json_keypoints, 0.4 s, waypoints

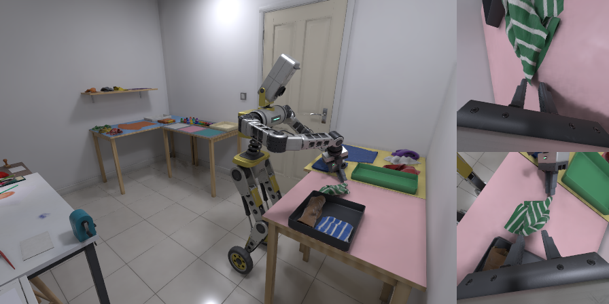R 486 -34 941, 0 47 -88, 70 63 33, 35. L 497 183 788, 58 -49 -65, -50 41 -76, 24. Base. Camera 746 -1213 1429, -60 72 -34, 77 64 -2
{"right": {"points": [486.8, -90.5, 1047.2, 467.1, -51.3, 932.2, 505.8, -16.8, 950.5]}, "left": {"points": [426.8, 242.4, 865.7, 485.8, 192.3, 771.4, 507.8, 174.3, 805.1]}, "base": [0.0, 0.0, 0.000]}

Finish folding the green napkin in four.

{"right": {"points": [486.5, -90.8, 1047.6, 466.9, -51.6, 932.5, 505.5, -17.0, 950.9]}, "left": {"points": [438.8, 232.6, 861.6, 498.0, 182.5, 767.4, 519.9, 164.5, 801.0]}, "base": [-0.1, 0.0, -0.001]}
